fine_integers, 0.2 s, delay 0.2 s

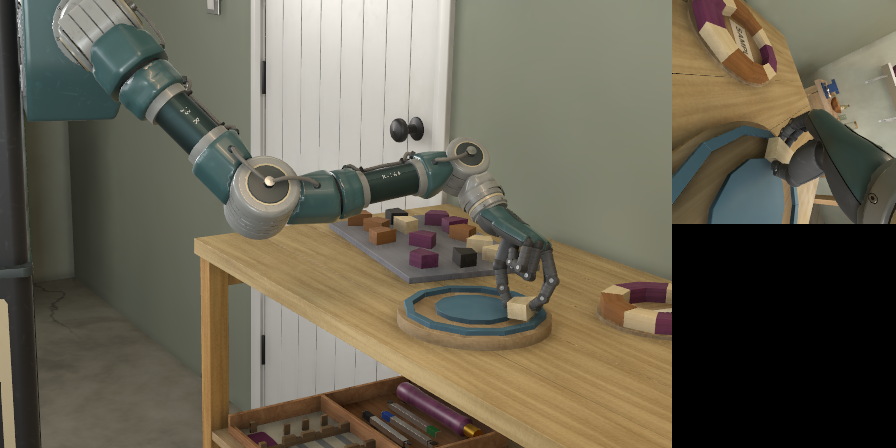R 629 -439 47, -18 -32 -93, 69 -71 11, 27, tips 15 26 124, 24 67 125, 7 67 125, -10 43 56, -22 42 51. Base. Camera -103 -1838 565, 29 92 -25, 95 -30 2
62932,-43888,4737,26717,10553,-4210,2669,1520,2565,12381,2367,6729,12530,655,6739,12514,-1025,4317,5608,-2180,4158,5135,0,0,0

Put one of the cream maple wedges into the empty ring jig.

63129,-44145,4353,27480,11190,-4976,1217,1625,4462,11904,2241,5753,12283,604,5765,12182,-1062,4274,5562,-2137,4154,5130,-11,-22,2
